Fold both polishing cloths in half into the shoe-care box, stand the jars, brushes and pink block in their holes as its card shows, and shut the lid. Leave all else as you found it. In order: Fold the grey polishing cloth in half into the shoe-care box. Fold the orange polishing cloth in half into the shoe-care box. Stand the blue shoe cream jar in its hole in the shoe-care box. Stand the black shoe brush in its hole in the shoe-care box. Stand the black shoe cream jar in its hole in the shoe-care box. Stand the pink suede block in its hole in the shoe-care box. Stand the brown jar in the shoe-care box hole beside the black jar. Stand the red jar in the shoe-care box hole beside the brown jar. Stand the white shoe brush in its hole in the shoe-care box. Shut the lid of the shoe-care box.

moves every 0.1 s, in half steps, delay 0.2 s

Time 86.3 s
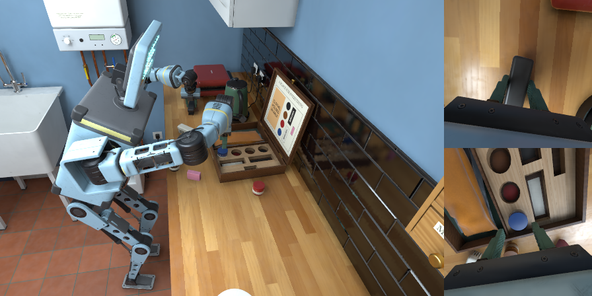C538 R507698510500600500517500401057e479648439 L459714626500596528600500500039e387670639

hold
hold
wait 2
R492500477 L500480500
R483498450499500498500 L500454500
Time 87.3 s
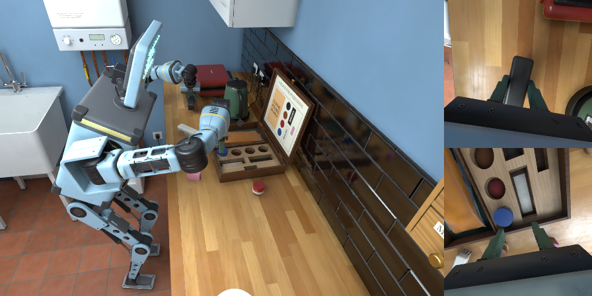C538 R503697498502600500518500402057e479647428 L460703626500596527600500500039e389669640

R468494395500498496500e469494392 L564482415501498502500
R468494395e462496396 L569494408
R467496398499498498500e456504399 L569500408
R466494400500498496500e450506404 L569500408
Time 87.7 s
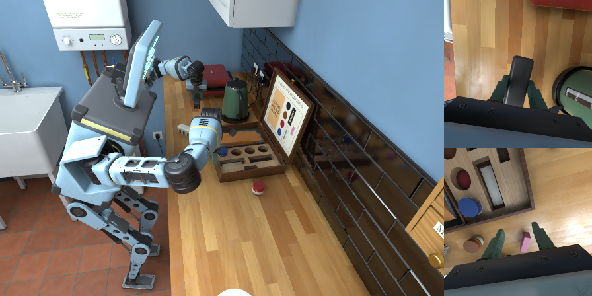C538 R496696476506600501519500402057e475646404 L471695611499596528600501501039e406660639

R472496415e452504421 L569500408499504498500
R479498439499500498500 L570500409499506498500e595466448
R490496467 L572498409499508498500e591466441
R497498490 L572498409499510498500e588470434
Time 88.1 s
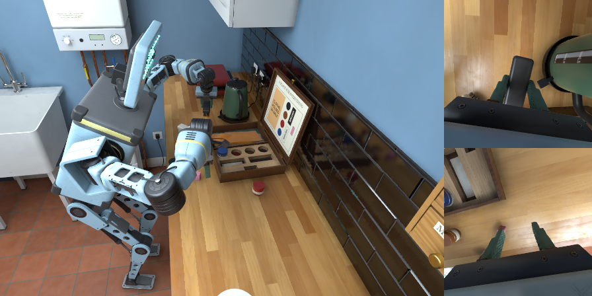C538 R489695456508600502520500402057e465647384 L486695591500596528600500500039e428652631

L570500409498514501500
L570498409500518500500
L572498409499524498500
L573500410499530498500
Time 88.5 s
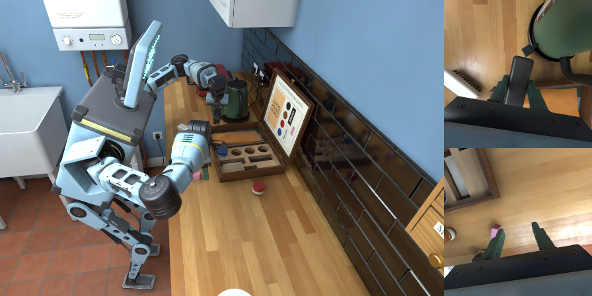C538 R489694454508600501520500402057e462647380 L501695571502596527600501491039e448646617

L575500409499534498500
L575500409499540498500
L573498410500546500500e544498416
L575500409500550500500e538496413
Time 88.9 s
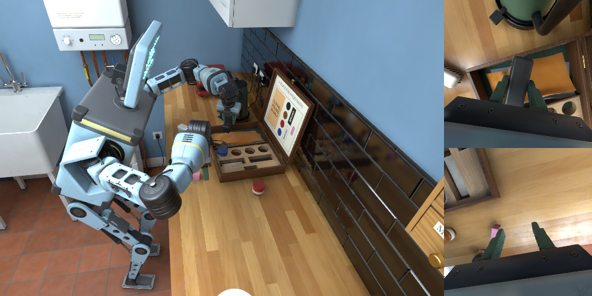C538 R489694454508600501520499402057e462647380 L517695551508596526595500469039e462645600

L576498408499554498500
L575500409501556497500
L576500408501560497500
L575500409499562498500
